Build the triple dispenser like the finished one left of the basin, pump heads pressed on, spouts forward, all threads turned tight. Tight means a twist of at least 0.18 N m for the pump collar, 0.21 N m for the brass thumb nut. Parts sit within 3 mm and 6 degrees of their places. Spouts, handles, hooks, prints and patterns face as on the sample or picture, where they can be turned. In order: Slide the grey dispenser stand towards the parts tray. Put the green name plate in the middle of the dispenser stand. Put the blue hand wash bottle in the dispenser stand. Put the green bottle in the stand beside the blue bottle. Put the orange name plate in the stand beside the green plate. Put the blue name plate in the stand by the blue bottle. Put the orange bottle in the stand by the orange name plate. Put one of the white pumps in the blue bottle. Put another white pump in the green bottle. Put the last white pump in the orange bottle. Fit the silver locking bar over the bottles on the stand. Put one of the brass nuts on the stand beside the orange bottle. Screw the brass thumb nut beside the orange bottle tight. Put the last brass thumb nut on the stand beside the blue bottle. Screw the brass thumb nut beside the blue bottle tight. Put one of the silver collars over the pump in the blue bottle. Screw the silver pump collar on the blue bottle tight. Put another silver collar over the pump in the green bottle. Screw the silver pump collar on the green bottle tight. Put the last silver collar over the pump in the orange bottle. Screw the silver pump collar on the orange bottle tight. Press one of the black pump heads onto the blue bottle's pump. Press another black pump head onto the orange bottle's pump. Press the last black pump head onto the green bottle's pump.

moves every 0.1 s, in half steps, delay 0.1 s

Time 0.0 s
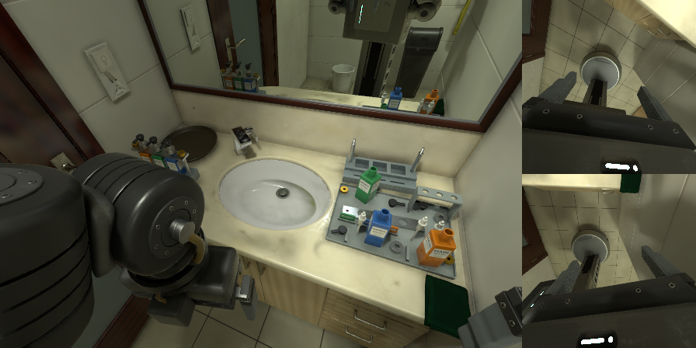C545 R555570260500600500599500485110e503511222 L474590278500600500599500485110e410514251

hold
B502500503
B507500512
B515500525
B522501538
R497502511 L496502509 B529501548
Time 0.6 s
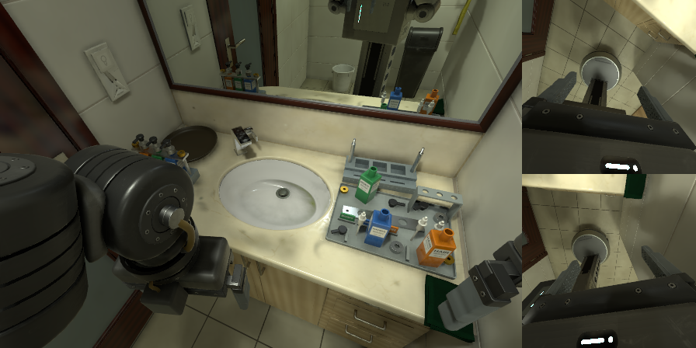C545 R552570268500600500599500489110e502511227 L470590282500600500599500489110e408514252

B534502557
B539502565
R497500502 B542503570
L497500499 B545503574
B547503577
